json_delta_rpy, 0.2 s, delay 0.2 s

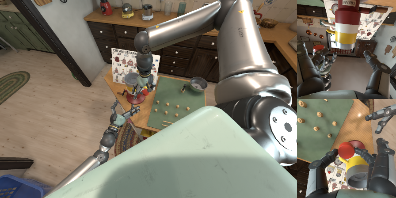R 461 -203 228, 0 0 -100, 15 99 0, 38, tips 0 -30 145, 23 81 144, 0 27 146, -23 78 145. L 475 -50 169, 73 -68 0, 68 73 -1, 93, tips 0 56 145, 23 -100 131, 0 -54 146, -23 -103 129. Base. Head -29 57. Camera 115 -34 740, 47 -26 -84, -48 -88 0

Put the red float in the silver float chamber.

{"right": {"position": {"x": 44.7, "y": 7.3, "z": 6.9}, "grip": 0.19}}
